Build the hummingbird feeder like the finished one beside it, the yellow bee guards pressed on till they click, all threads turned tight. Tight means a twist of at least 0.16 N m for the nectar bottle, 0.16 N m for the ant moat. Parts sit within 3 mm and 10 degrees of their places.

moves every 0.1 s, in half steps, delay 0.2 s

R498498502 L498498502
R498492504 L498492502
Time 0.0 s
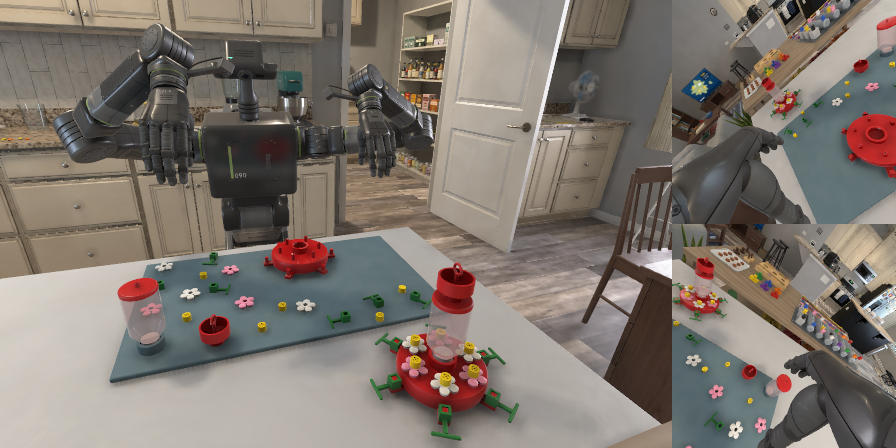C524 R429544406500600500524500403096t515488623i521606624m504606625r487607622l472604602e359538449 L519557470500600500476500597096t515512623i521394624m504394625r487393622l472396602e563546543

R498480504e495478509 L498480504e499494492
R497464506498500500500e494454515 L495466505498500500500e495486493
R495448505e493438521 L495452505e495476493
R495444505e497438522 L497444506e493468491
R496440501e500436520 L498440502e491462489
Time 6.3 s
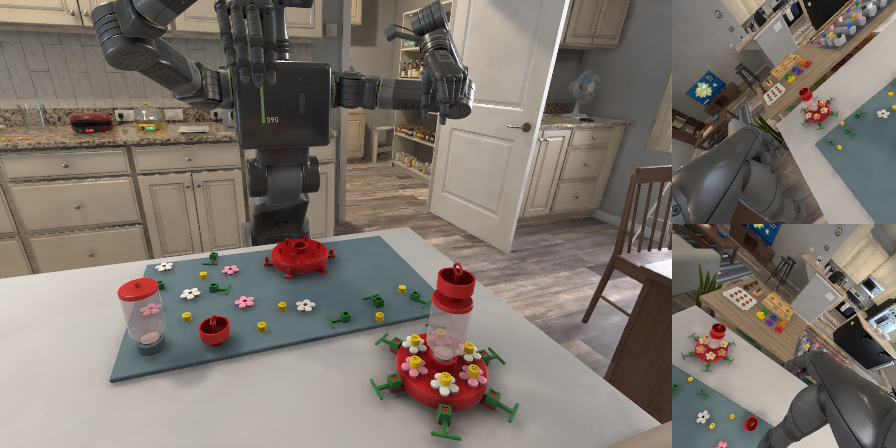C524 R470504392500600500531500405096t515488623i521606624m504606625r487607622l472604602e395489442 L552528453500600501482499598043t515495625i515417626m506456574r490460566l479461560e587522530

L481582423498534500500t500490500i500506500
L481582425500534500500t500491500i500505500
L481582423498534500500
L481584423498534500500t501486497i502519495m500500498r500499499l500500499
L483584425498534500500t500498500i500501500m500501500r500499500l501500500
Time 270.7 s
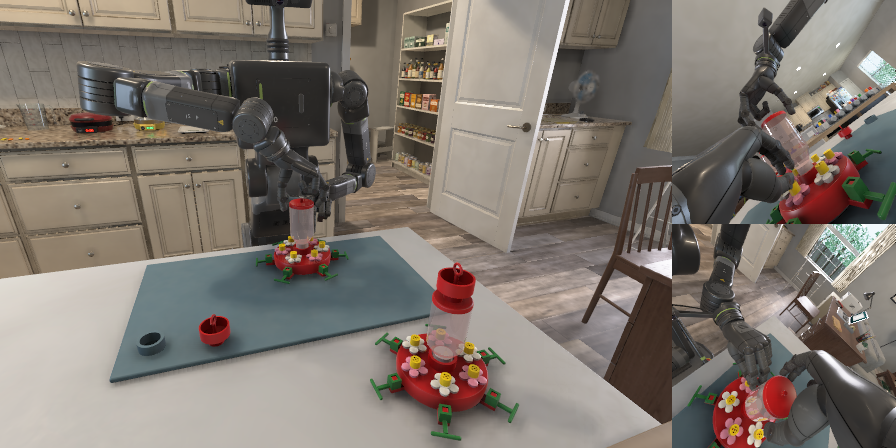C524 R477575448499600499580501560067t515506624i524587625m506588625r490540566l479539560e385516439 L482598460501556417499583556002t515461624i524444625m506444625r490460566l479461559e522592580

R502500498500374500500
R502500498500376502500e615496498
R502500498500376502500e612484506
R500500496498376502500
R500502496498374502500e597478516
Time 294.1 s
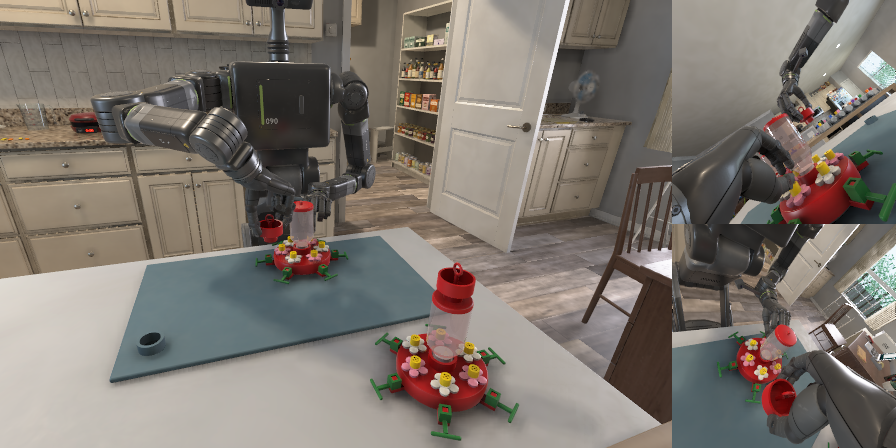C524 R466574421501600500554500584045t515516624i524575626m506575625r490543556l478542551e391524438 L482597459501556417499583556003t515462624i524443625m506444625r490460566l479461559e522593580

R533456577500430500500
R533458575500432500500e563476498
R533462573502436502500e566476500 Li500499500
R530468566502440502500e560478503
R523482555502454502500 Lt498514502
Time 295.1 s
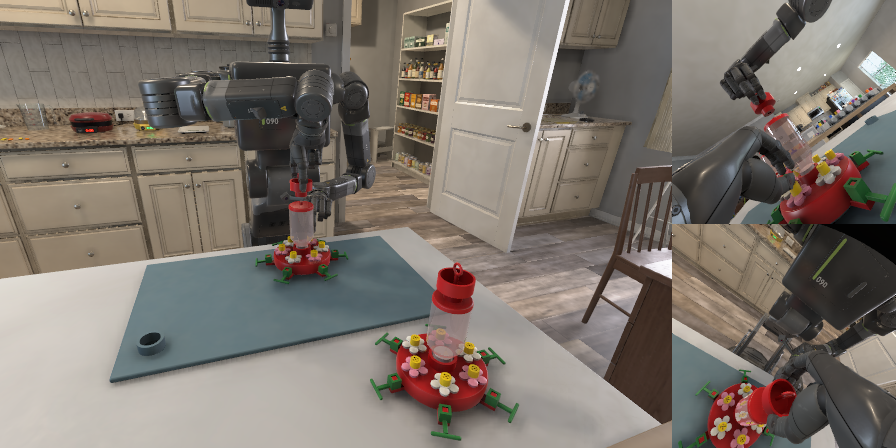C524 R478562449500600500476500597045t515516624i524575626m506575625r490543556l478542551e413519438 L482597459501556417499583556004t516462624i524444626m506444625r490460566l479461559e522593580

R500502498
Lt497513503
hold
hold
hold
Li500501500
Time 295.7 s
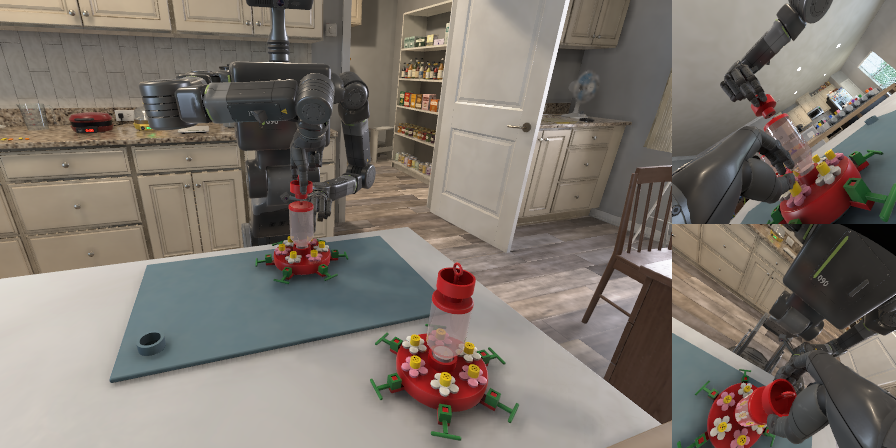C524 R478563449500600500476500597045t515516624i524575626m506575625r490543556l478542551e413519438 L482597459501556417499583556003t515462624i524443625m506444625r490460566l479461559e522593580

R499502496
R499504492
R499508492
R500510496
R500512500 Lt498514502
R500512500
R500512500
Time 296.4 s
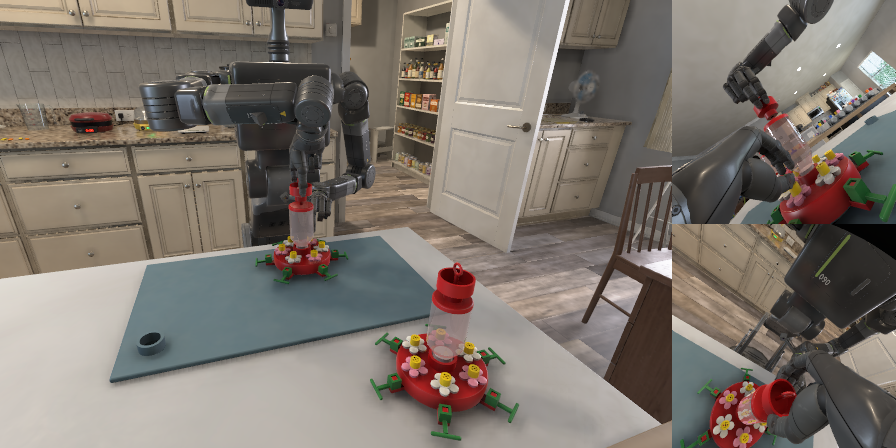C524 R478565448500600500476500597045t515516624i524575626m506575625r490543556l478542551e413520438 L482597459501556417499583556003t515462624i524444625m506444625r490460566l479461559e522593580

R500498500 L500500500500500500500
hold
L500500500
Lt498512502i500499500
hold
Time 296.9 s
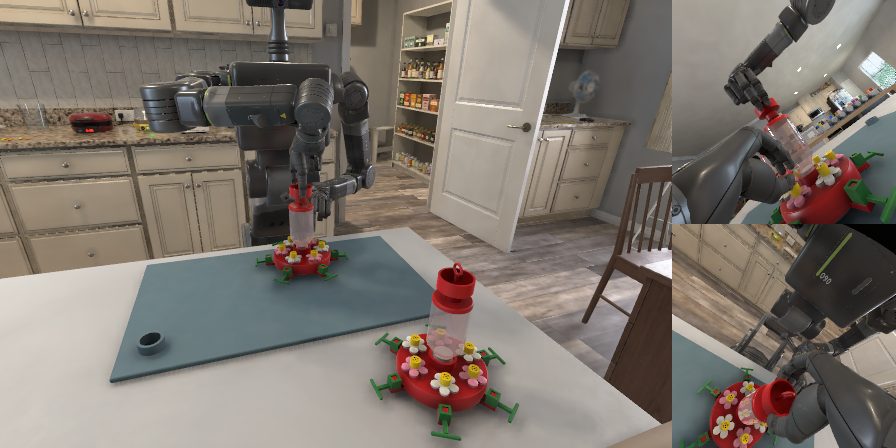C524 R478565448500600500476500597045t515516624i524575626m506575625r490543556l478542551e413520438 L482597459501556417499583556005t515464624i524445625m506444625r490460566l479461559e522593580

Lt498511502
Lt498510502
R500498498
R500496500 Lt499509502
hold
R501498504
R502504502t502518497 Lt499508502
R500508502 Lt499508501i500499501
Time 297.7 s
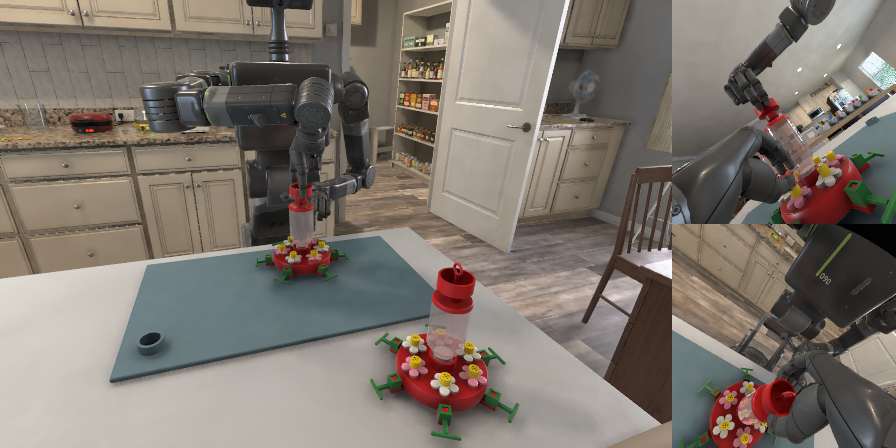C524 R478565448500600500476500597045t515516624i524575626m506575625r490543556l478542551e413520438 L482597459501556417499583556005t515464625i524444625m506444625r490460566l479461559e522593580

R500512500
R500510500 Lt499508501
R500506498 Lt499507501
R500498500 L500498500500500500500
Lt500506502
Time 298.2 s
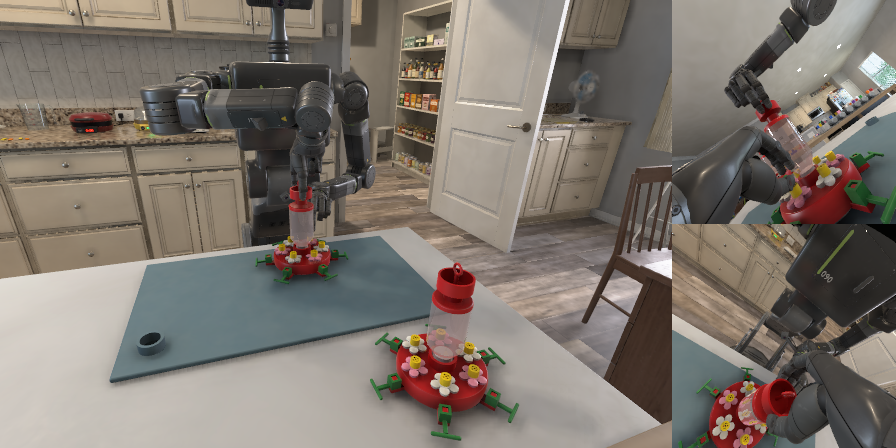C524 R478567448500600500476500597045t516516624i524575626m506575625r490543556l478542551e413521438 L482597459501556417499583556005t514464624i523444626m506444625r490460566l479461559e522593580

Li501498500
Lt500504501
L500502500
Lt500503500
R500500500500502500500t501523496i499489498m499489497
R500504500500506500500t501528494i499487497m499486495 Lt501503501
R500506500500514500500 Lt501502501
R500508500500526500500t502529493i498486497m500485495
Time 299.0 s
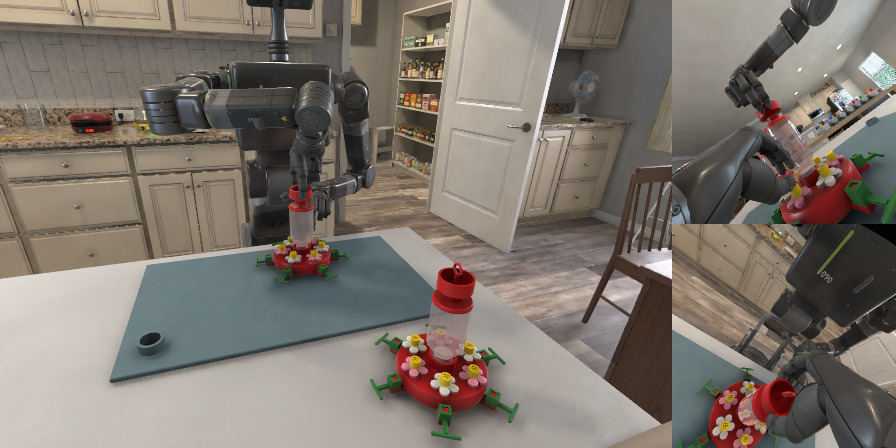C524 R478567448500600500477500597044t516516624i524575626m506575625r490543556l478542551e413522438 L482597460501555417499583555006t515465624i524444625m506444625r490460566l479461559e522593580

R500508498500542500500m500486496 Li500499500
R500508498500566500500 Lt501502500
R500508498500584500500
R500506498500598500500 Lt501501500i500501500
R500506498500602500500
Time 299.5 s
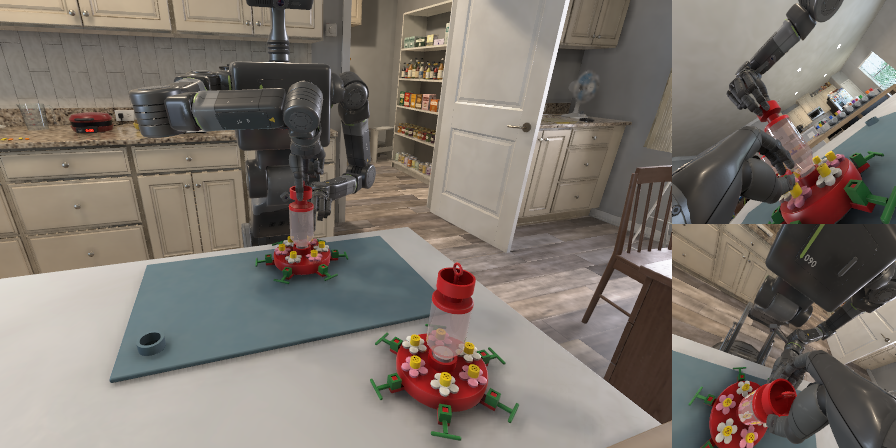C524 R478567448500600500511500599044t516516624i524574625m506574625r490543556l478542551e403524437 L482597460501556417499583556006t515464625i524443625m506444625r490460566l479461559e522593580

R500508498500604498500
R500508498500604498500 Lt501500501
R500508498500606498500
R500508498502604500500
R500508498502604500500 Lt501500500
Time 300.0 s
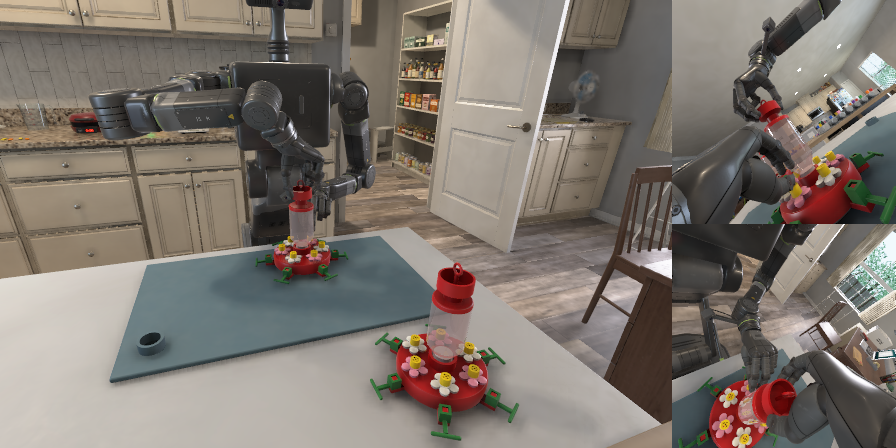C524 R478567448500600499582501558044t515516624i524575625m506574625r490543556l478542551e382523440 L482597460501556417499583556005t515464625i524444625m506444625r490460566l479461559e522593580

R500508498502604500500
R500508500500606500500 Lt500499500
R500508500500606500500
R500508500500604500500 Lt499499499
R500508498500606500500
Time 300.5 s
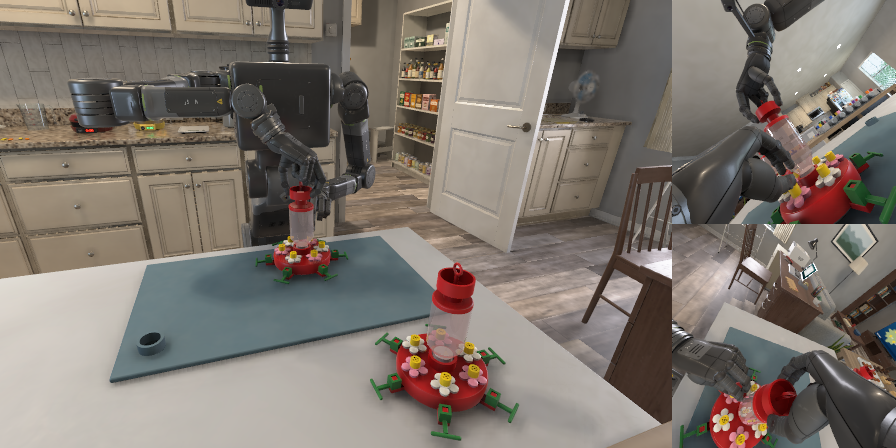C524 R478567448500600500597500476044t515516624i524575625m506574625r490543556l478542551e378519441 L481597460501556417499583556004t516463625i524444625m506444625r490460566l479461559e522593580

R500508498500606500500
R500508498500606500500
R500510500500606502500
R500510500500606502500
R500508500500606502500
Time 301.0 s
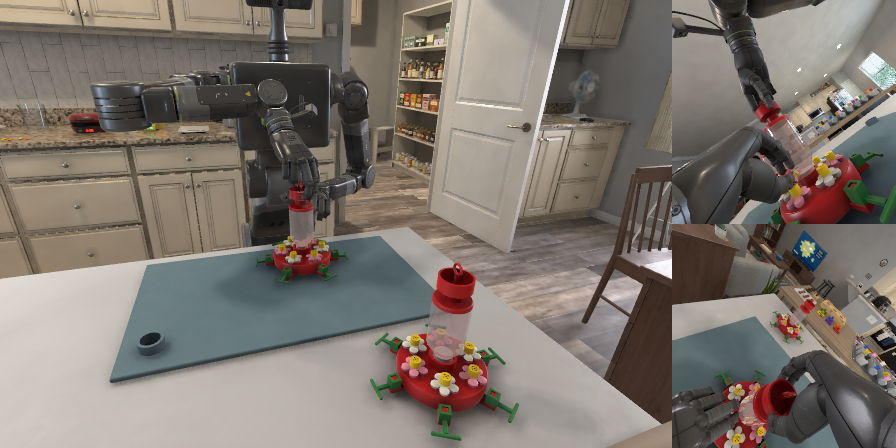C524 R478567448501600500544500410044t515516624i524574625m506574625r490543556l478542551e397521437 L481597460501556417499583556004t515462624i524444625m506444625r490460566l479461559e522593580

R500508500500604502500
R500508500502604502500
R498508500500606502500
R498508500502606502500
R500508500500582502500
